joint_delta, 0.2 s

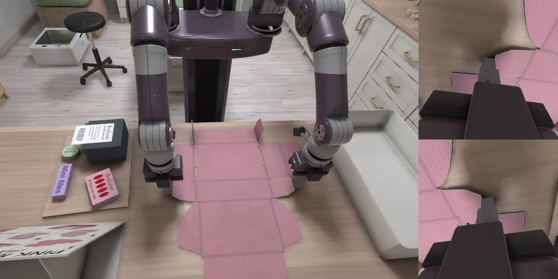R joints -2 66 12 58 4 43 -1, 586 -164 843, 1 4 -100, 0 -100 -4, 0. L joints 4 65 16 53 4 45 -7, 588 217 843, 1 -4 -100, -1 -100 4, 0. Torso joints 753. Base. Camera 927 -103 1446, -65 9 -76, 8 100 5

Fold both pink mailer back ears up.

R496483499509507509500500 L496486497507508515500500 B500500500
